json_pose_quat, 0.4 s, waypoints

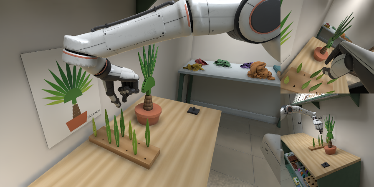R 725 -81 1018, -1 -19 -98, -36 -91 18, 4, tips 21 48 177, 22 85 179, 9 61 106, -14 57 94, -31 55 85. Base. Camera 490 480 1315, 24 -88 -40, -96 -26 -1
{"arm": {"position": [0.725, -0.081, 1.018], "rotation": [0.095, 0.978, -0.183, 0.013], "gripper": 0.004, "thumb": [0.021, 0.048, 0.177], "index": [0.022, 0.085, 0.179], "middle": [0.009, 0.061, 0.106], "ring": [-0.014, 0.057, 0.094], "little": [-0.031, 0.055, 0.085]}, "base": [0.000, 0.000, 0.000]}

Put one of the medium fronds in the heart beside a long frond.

{"arm": {"position": [0.726, -0.081, 0.968], "rotation": [0.092, 0.972, -0.216, 0.019], "gripper": 0.005, "thumb": [0.022, 0.049, 0.177], "index": [0.022, 0.083, 0.179], "middle": [0.009, 0.062, 0.105], "little": [-0.030, 0.055, 0.085]}}
